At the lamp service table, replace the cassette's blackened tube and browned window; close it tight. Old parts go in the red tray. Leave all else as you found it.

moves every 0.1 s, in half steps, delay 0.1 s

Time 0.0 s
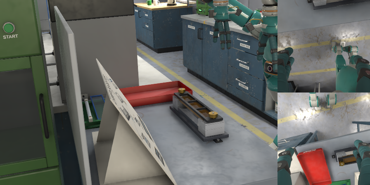C520 R582580597500600501506501400126t500425646i512574647m488574647e582534671 L604582519501600501493500600126t500575645i512426647m488426647e643559466

hold
B502502504
B508506515
B516512529
B523519544
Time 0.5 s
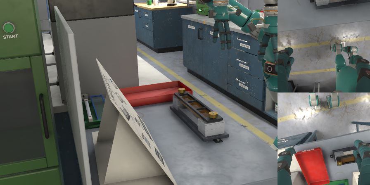C520 R581579593500600500509500400126t500425646i512574647m488574647e580534668 L605582516500600500491500600126t500575645i512426647m488426647e644559464

B529525556
B533529565
B536532571
B537533573
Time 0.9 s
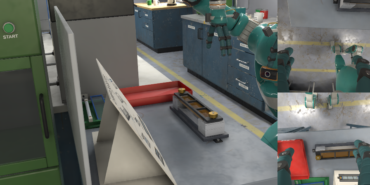C520 R572580565500600501526501403126t500425646i512574647m488574647e560534641 L609582493500600500474500596126t500575645i512426647m488426647e655559450

B537533573
B535531570
B532528563
B527523553
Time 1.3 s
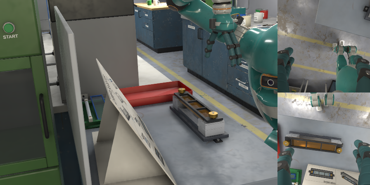C520 R568580528500600501546501411126t500425646i512574647m488574647e540534600 L620582465500600501454499589126t500575645i512426647m488426647e674559434

B521518541
B514512528
B507505513
hold
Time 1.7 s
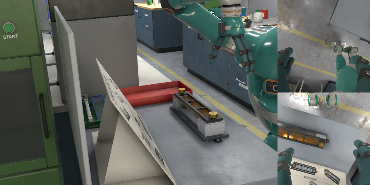C520 R570580508500600501556501417126t500425646i512574647m488574647e533534573 L628582452500600501444499583126t500575645i512426647m488426647e688559426

hold
hold
hold
hold
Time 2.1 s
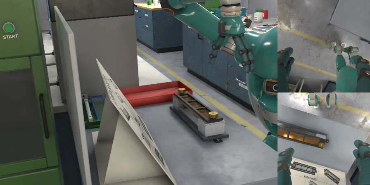C520 R569580509500600500556501417126t500425646i512574647m488574647e533534573 L628582453500600501444500583126t500575645i512426647m488426647e688559426

hold
hold
R493508514500520500500t500506500i500494500m500494500 L483506512500516500500t500493500i500507500m500507500e472510486
R486516528500542500500t500512500i500488500m500488500 L465514524500536500500t500488500i500512500m500512500e439518474
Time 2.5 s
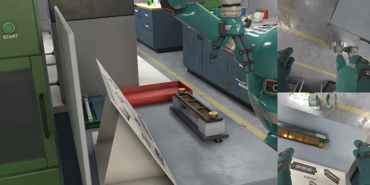C520 R569580509500600500554501416126t500425646i512574647m488574647e533534573 L627582453500600501445500584126t500575645i512426647m488426647e688559426

R474524546500566500500 L445522539500558500500t500488500i500512500m500512500e404524469
R469532559500586500500t500510499i500490499m500490499 L431530552500574500500t500490500i500511500m500511500e389516476
R465538570500602500500t500507500i500489500m500489500 L417534560500588500500t500493500i500511500m500511500e386498488
R461540578500612500500t500506500i500489500m500489500e482512590 L410536565500596500500t500495500i500511500m500511500e392484501
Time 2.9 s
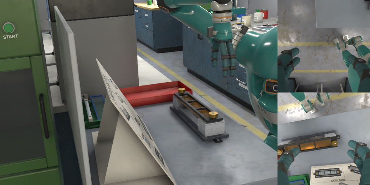C520 R564586520499600501504501400104t500439646i512560647m488560647e530533584 L615588462501600501489499599103t500561646i512441647m488441647e669563421

R460542578499616498500t500505500i500488500m500488500e480526591 L407538568501598502500t500495500i500511500m500511500e394476511
R460542578499616498500t500506500i500489500m500489500e488524594 L407538568501598502500t500494500i500511500m500511500e392482518
R460542578500616500500t500507500i500488500m500488500e500520596 L407538566501598502500t500493500i500511500m500511500e388492524
R460540578500616500500t500508500i500488500m500488500e501532593 L409538567501600502500t500492500i500511500m500511500e387506531
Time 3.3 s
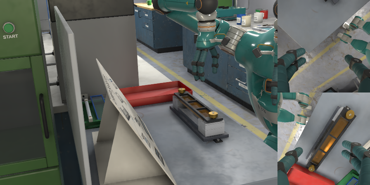C520 R556595537500600500428500431084t500446646i512546647m488546647e527537604 L595596476501600500558499582083t500554646i512454647m488454647e645559422

R460540578500616500500t500509500i500490500m500490500e502542591 L409538567501600502500t500491500i500510500m500510500e393508539
R460542578502616499500t500509500i500495500m500495500e509542592 L407538566501598502500t500491500i500505500m500505500e395516545
R460542578502616499500t500509500i500496500m500496500e520538592 L408538565500598500500t500491500i500504500m500504500e398522551
R461540576500614500500t500509500i500498500m500498500 L411538567500598500500t500491500e413512555
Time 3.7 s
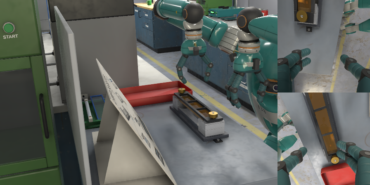C520 R547604554500600500400500510063t500456646i512536647m488536647e528544624 L576604491501600500598499522064t500544646i512464647m488464647e622561431

R465536570500604500500t500503499i500496499m500496499 L419534561501590502500t500497499i500504499m500504499e424512557
R470532561500590500500t500516497i500486497m500486497 L431530552501576502500t500484497i500514497m500514497e437518551
R478524544500566500500t500503500i500498500m500498500 L448522535501556502500t500497499i500502499m500502499
R486516528500544500500t500514498i500493499m500493499 L466514523501538502500t500485498i500508499m500508499
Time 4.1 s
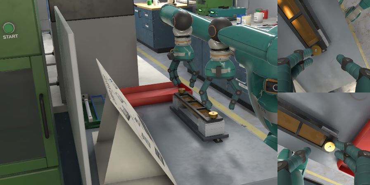C520 R540611568500600500432500573044t500467644i512528645m488528645e534553642 L560611503501600500592499462045t500533645i512471645m488471645e604565443

R492506512500522500500t500496501i500507501m500507501 L483506512500520500500t500504501i500493501m500493501
R497502503i500506501m500506501
hold
hold
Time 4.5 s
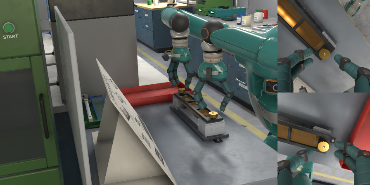C520 R539612571500600499443501582048t500467645i512532646m488532646e537555646 L556612505501600500587499450048t500533645i512468646m488468646e600566447

R502510499503500501500t500504500i500495500m500495500 L506502499501500502500t500496500i500504500m500504500
R503518497i500495500m500495500 L511506500
R503522497t500505500i500495500m500495500 L512510497501500502500t500495500
R501520497t500505500i500495500m500495500 L508510499t500495500i500504500m500504500
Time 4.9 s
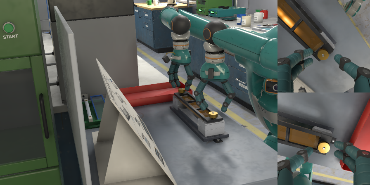C520 R539615570500600501443499582044t500469645i512530647m488530647e536555645 L558613505500600500587500450045t500531645i512470646m488470646e601567446

R500514500t500502500i500499500m500499500 L504512500t500496500i500504500m500504500
Rt500509498i500493498m500493498 L502512499t500499500i500501500m500501500
Rt500502500i500498500m500498500 Lt500492498i500506499m500506499
Rt500508498i500493498m500493498 Lt500499500i500502500m500502500
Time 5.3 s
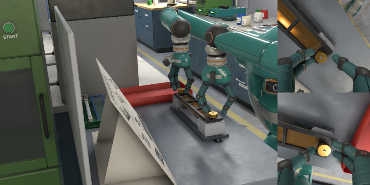C520 R539617570500600501443499582034t500475645i512525646m488525646e536555645 L559616505499600500587501450038t500527645i512473646m488473646e602568445

Rt500498501i500501501m500501501 Lt500493498i500505499m500505499
Lt500502501i500500501m500500501
Lt500502501
hold
Rt500504500i500496500m500496500 Lt500497500i500503500m500503500
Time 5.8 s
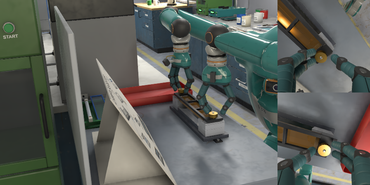C520 R539617570500600501443499582034t500474645i512525647m488525647e536555645 L559616505499600500587501450033t500525645i512475647m488475647e602568445

Rt500508500i500493500m500493500 Lt500495500i500510500m500510500
R499498498499500498500t500506499i500495499m500495499 L500502500499498498500i500507500m500507500
R499498498499498498500t500502500i500497500m500497500 Lt500496500i500505500m500499500
Ri500495500m500495500 Lt500496500i500504500
R500500500500498500500m500501500 L502502499500498500500t500496500
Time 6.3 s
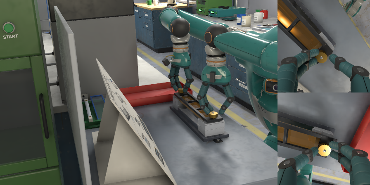C520 R539617570501600500442500582023t500480645i512519646m488520646e536555645 L558616505500600500587500451023t500520645i512482647m488478647e601568445

R500500500500490500500i500498500m500499500 L500502500500488500500t500496499i500504499m500507499
R502500499500448500500t500508498i500495498m500494498 L500500500500448500500m500508499
R502500499498404501500t500512496i500493497m500490497 L501500502500406500500t500497499i500504499m500509499
R501502502499384503500t500512495i500491496 L502502499500384500500t500497499i500503499e504484498
